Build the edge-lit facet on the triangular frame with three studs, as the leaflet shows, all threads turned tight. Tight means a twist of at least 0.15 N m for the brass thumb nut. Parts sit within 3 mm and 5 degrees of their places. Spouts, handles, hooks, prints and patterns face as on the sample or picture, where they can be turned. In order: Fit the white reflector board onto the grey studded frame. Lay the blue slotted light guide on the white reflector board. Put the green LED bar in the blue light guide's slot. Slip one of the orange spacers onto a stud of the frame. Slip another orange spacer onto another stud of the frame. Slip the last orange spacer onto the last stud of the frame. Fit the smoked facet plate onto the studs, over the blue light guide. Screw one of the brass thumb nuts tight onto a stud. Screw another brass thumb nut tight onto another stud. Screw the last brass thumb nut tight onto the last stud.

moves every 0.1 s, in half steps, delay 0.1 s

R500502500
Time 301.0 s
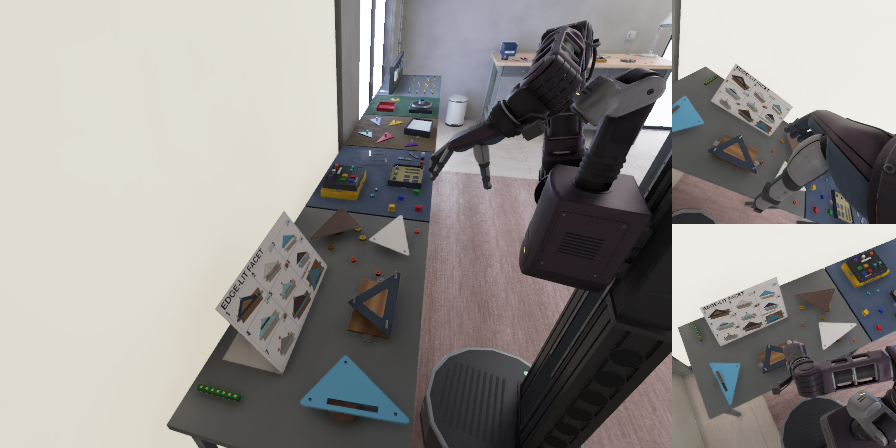C536 R558579390500600500410500544081t513490603i518589604m503590605r489590602l476588586e617534438

R500498500
R500488500e500486500
R499474498e502470499
R499460498e502458499
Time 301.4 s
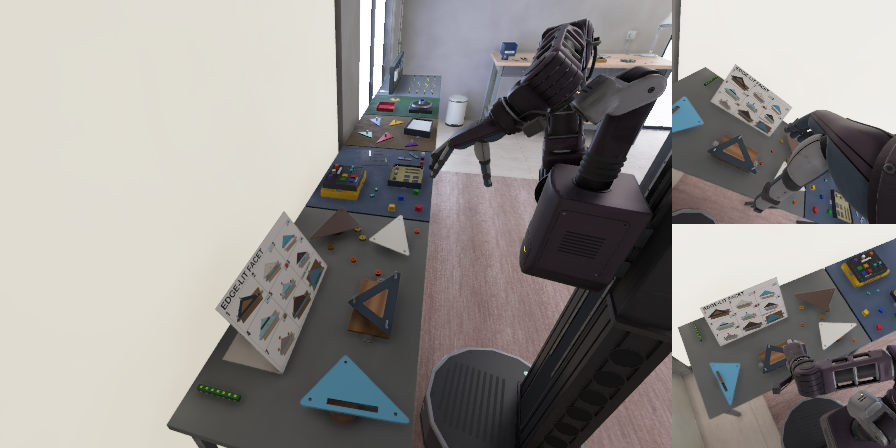C536 R558577391500600500410500544081t513490603i518589604m503590605r489590602l476588586e617533438

R500450497e502456499
R502448499e500456500
R500456500e500456500
R500460500e500456500
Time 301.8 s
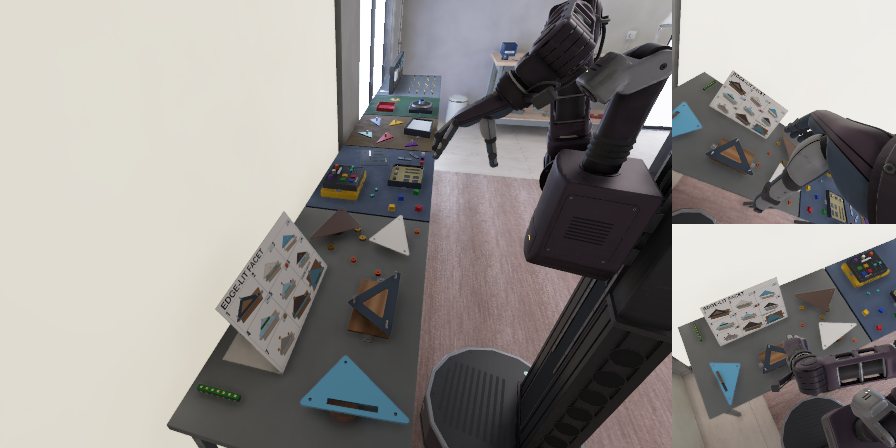C536 R558567390500600500410500544081t513490603i518589604m503590605r489590602l476588586e617524438

R499462498e500456500
R499458498e502456499
R499460498e502456499
R500460500e500456500
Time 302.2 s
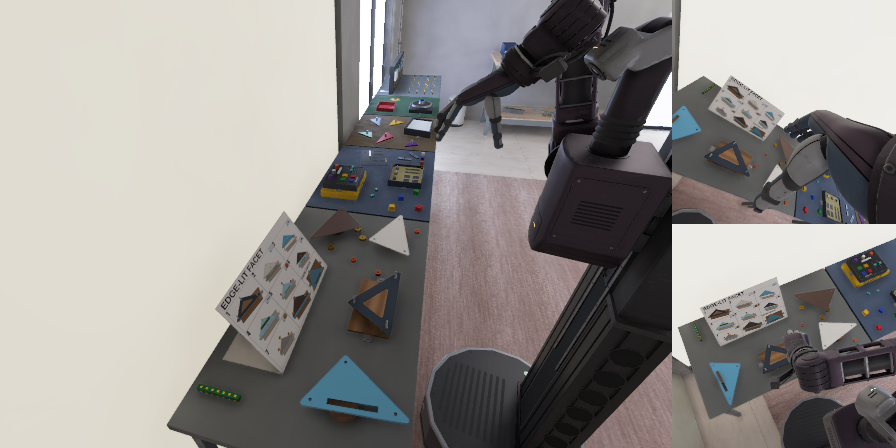C536 R558558390500600500410500544081t513490603i518589604m503590605r489590602l476588586e617516438

R500460500e500456500
R500460500e500456500
R499464498e500456500
R499474498e500458500
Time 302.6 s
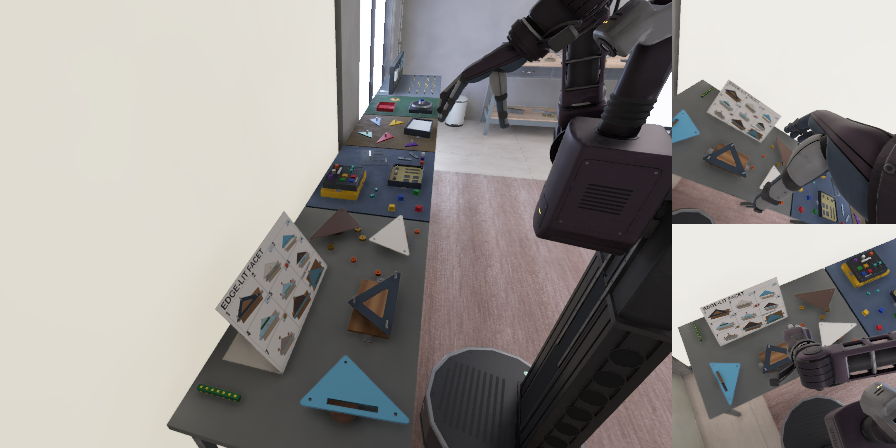C536 R558549391500600500410500544081t513490603i518589604m503590605r489590602l476588586e617507438

hold
hold
R500502500
hold
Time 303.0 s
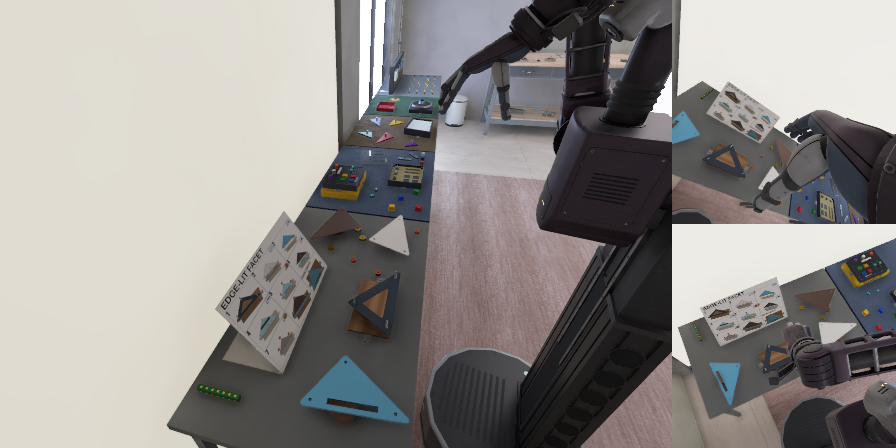C536 R558547390500600500410500544081t513490603i518589604m503590605r489590602l476588586e617501438

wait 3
Rr500495501l500499500
Ri501500500m501500500r500472498l501485506
Ri502500500m502500500r501448478l504459500
Rr502453460l506448479
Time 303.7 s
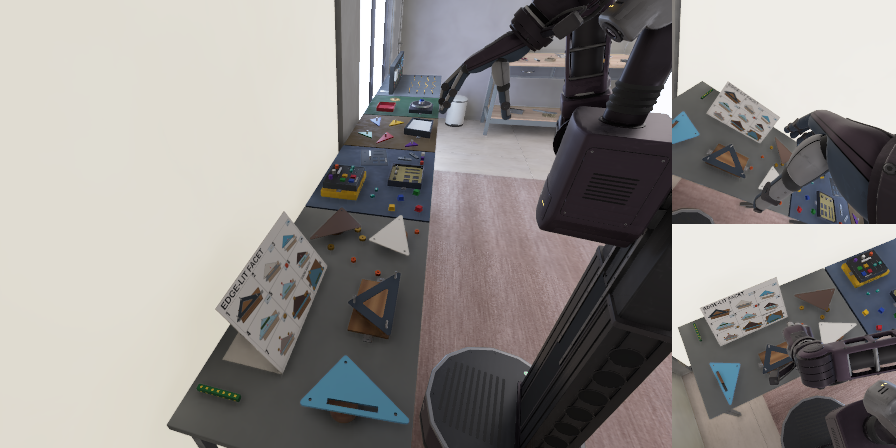C536 R558547391500600500410500544081t513490603i518589604m504590605r489581603l477584588e617501438

Rr501474458l504463462
Rr500493477l501486466
Rr500499493l500499482
Rr500500498
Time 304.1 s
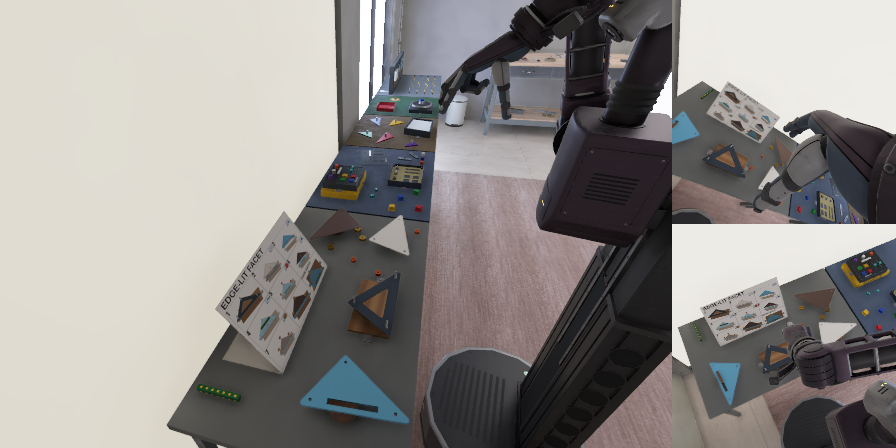C536 R558547391500600500410500544081t513489603i520589604m505590605r491533560l482532557e617501438

Rr500501497
R500504497497498497500l501500499
R500510497492496494500r501500498
R499514496485492489500
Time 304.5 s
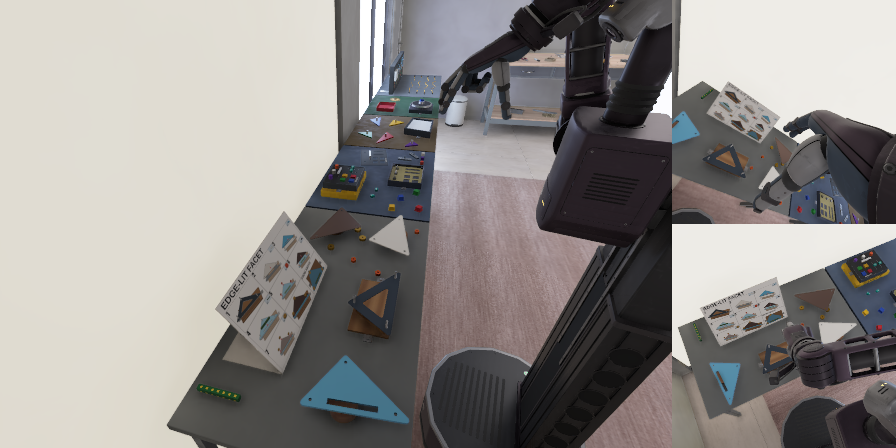C536 R558547390501600499410501543081t513489603i520589604m505590605r491534557l482533551e617502438

R500518494480488486500
R501522492473486481500
R502524490465484478500e468520555
R502522490456482474500e464528566
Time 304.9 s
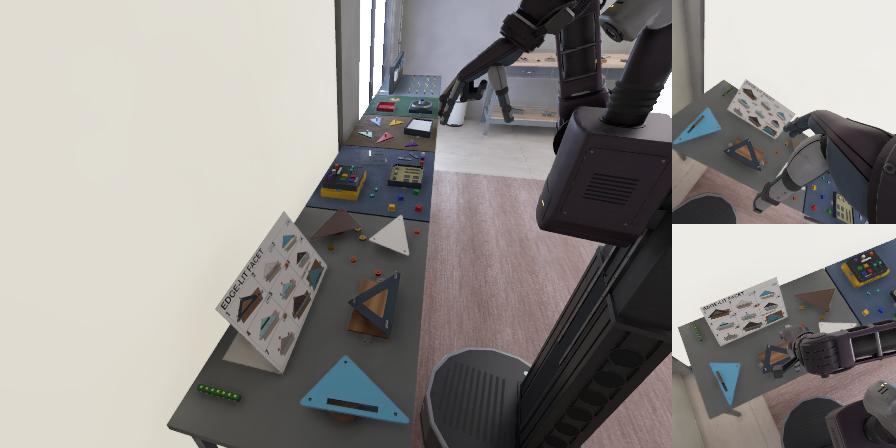C536 R559550389511598486408515536081t513489603i520589604m505590605r492533556l482533550e612504445

R505520490449480473500e460538575
R503516492444480472500e455550582
R502508496438482472500e456562586
R498502501432486471500e458576592
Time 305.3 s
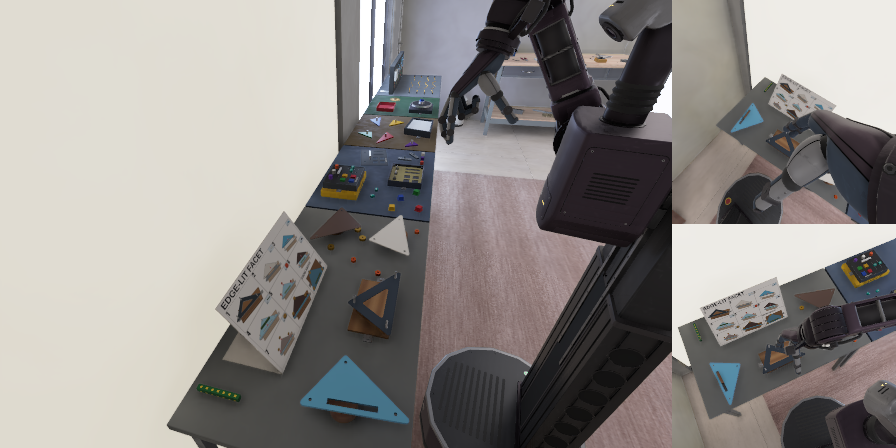C536 R560553386532585457410541513081t513489603i520589604m505590605r492533556l482533550e604511460

R492496509425492472500
R485492519420498472500e469602596
R474488534418504473500e480612592
R464490550418512473500e491620587
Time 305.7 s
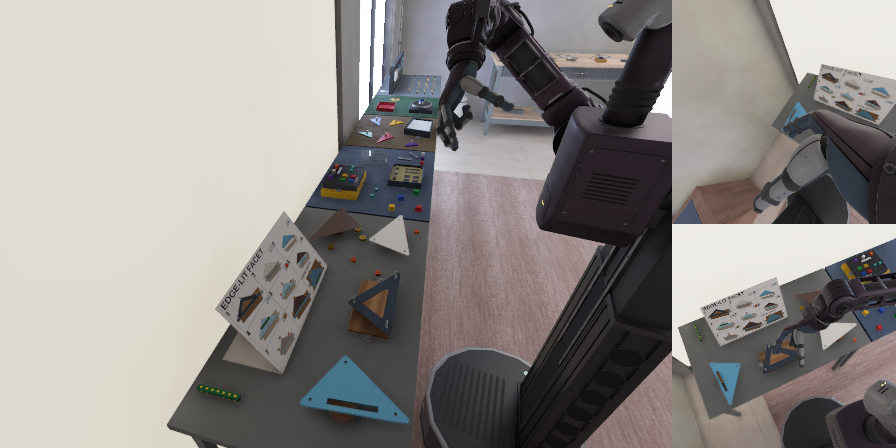C536 R560551387549546426419556482081t513489603i520589604m505590605r492533556l482533550e596529479

R453498565420522472500e506628583
R445510580422532472500e520632575
R438526596427540471500e538632568
R434548610433548469500e554630559
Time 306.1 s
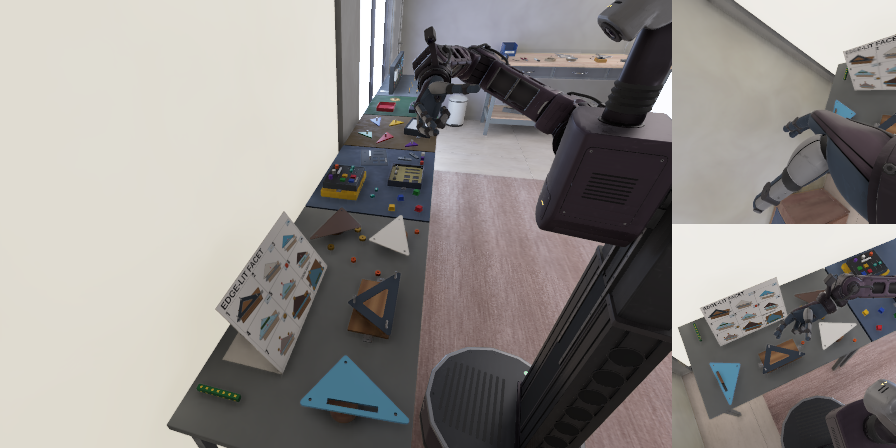C536 R550548399540489409425554461081t513489603i520589604m505590605r492533556l482533550e597555496

R435572620442554463500
R445596625450556461500
R456618626457558457500e586598528
R473638624468560454500e595578521
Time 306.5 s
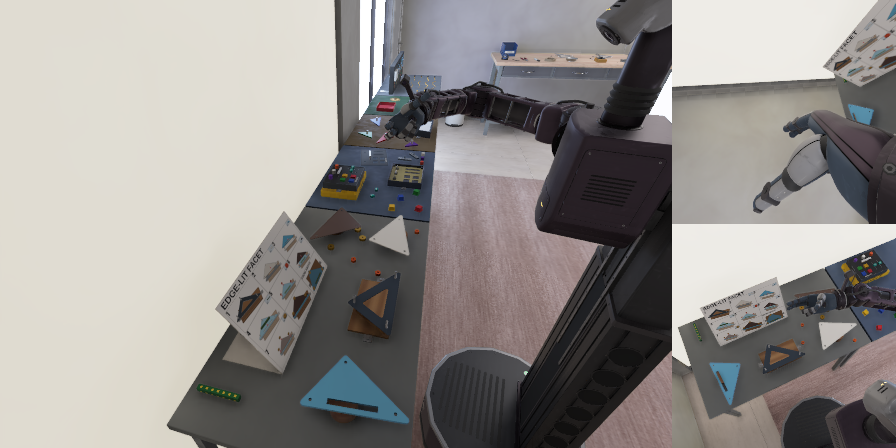C536 R536560424498446416425556465081t513489603i520589604m505590605r492533556l482533550e609582506

R491654620477558449500e601564515
R511664610484554448500e601552510
R530666601489550445500e599536504
R546666590494546444500e594522501
